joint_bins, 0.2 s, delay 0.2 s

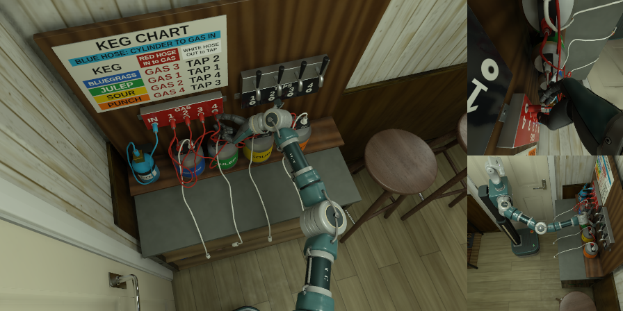R joints 73 39 -54 47 -72 69 -39, 774 -229 1119, 71 70 -2, -22 20 -95, 22, tips 15 29 124, 24 65 126, 7 67 126, -10 41 65, -22 40 59. Torso joints 759. Base. Camera 227 -66 2057, 39 -16 -91, -37 -93 0

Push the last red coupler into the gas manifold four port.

128 129 128 130 128 128 129 56 128 128 128 128 128 128 128 128 128 128 128 128 129 127 129 128 128 128 128
